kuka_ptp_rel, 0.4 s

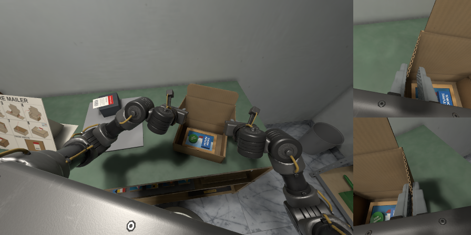R joints 27 16 -31 122 -64 -87 96, 550 -123 1000, 80 8 -59, 10 -99 0, 5. L joints 34 23 -41 121 -62 -80 102, 559 117 1001, 80 -15 -58, -18 -98 1, 19. Torso joints 825. Base. Head 15 52. Camera 123 20 1514, 59 16 -79, 26 -97 0

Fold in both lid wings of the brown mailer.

R: PTP_REL {A1 2.24, A2 16.36, A3 3.67, A4 -4.87, A5 4.60, A6 43.22, A7 -19.52}
R: GRIP(28.3)
L: PTP_REL {A1 6.68, A2 18.85, A3 -7.34, A4 -5.91, A5 16.95, A6 44.40, A7 -24.35}
L: GRIP(28.2)
SET_torso({t1 -1.1})
